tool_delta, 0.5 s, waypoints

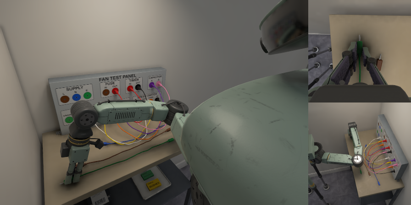R -256 505 380, -24 96 -16, -55 0 84, 12. Base. Camera 529, 3 46 89, 100 -7 0

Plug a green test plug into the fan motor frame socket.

R510527454493500521488 B500500500
